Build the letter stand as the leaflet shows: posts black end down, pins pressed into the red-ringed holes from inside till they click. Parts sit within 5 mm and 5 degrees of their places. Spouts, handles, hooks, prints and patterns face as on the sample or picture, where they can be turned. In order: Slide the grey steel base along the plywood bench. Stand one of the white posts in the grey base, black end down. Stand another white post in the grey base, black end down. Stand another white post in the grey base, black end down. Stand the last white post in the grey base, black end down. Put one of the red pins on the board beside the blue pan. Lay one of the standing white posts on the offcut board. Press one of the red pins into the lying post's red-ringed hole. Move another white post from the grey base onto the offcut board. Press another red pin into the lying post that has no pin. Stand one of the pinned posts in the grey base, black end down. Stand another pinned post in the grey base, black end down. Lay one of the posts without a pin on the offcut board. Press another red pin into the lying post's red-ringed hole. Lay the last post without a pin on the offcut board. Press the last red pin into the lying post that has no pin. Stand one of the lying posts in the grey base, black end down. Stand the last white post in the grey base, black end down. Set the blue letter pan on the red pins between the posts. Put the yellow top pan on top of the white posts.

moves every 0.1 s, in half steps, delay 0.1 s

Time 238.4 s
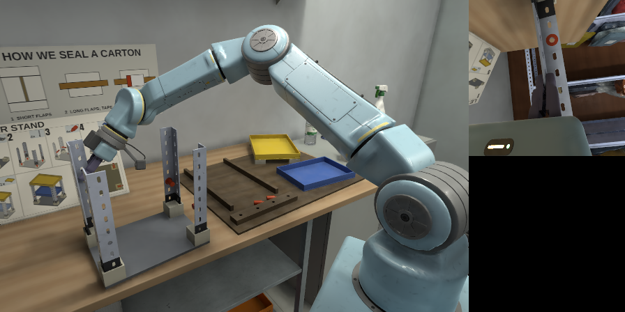C523 R414574396443571459563506422002e520510414

R493494521487508492500
R492492517487508492500
R502488502496502499500
R510488488505496507500
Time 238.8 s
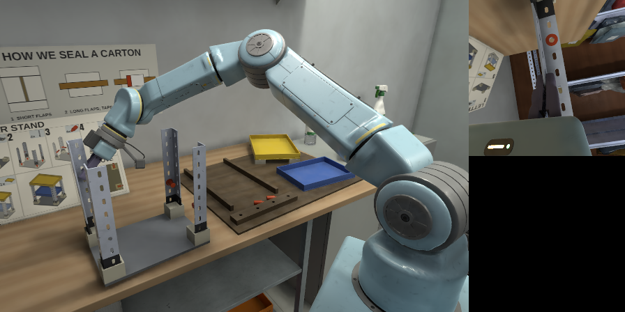C523 R412575399445571457560497420002e517513414

R515486482510492511500
R516486484509490509500
R508490497500496502500
R498494514491504495500
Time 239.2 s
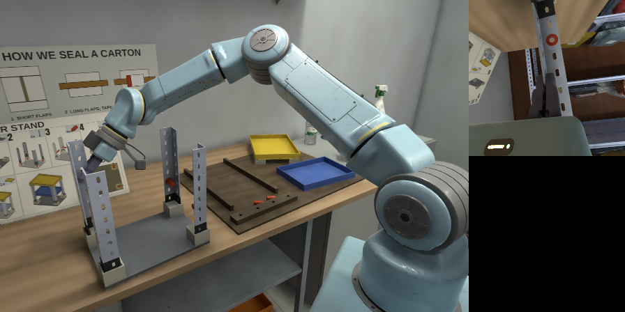C523 R414574396443571459563506422002e520510414

R491494522487510492500
R492490517489510492500
R502488502496502499500
R510488488505496507500
